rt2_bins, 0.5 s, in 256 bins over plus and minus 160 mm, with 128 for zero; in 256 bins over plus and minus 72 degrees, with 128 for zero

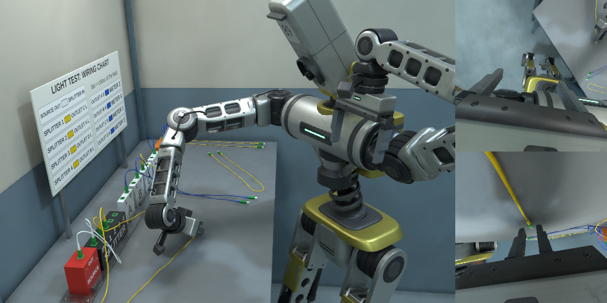R 351 -232 24, -66 -39 -64, 51 -86 0, 22. L 159 176 387, 8 -5 -100, -1 -100 5, 110. Base. Camera 792 742 726, -46 -80 -39, -86 51 -3

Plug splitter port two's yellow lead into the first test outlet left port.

0 128 128 125 128 128 128 254 128 128 128 128 128 128 0 128 128 128
